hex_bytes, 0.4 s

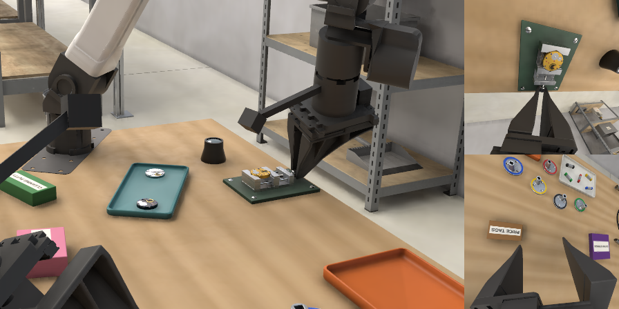R -71 284 426, 60 79 9, 68 -45 -59, 75. L 104 376 967, 1 96 29, -46 -25 85, 9. Camera 397, 1 35 94, 100 -4 0

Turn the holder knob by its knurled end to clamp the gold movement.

800800800800800800000801822806C6D80F760E37
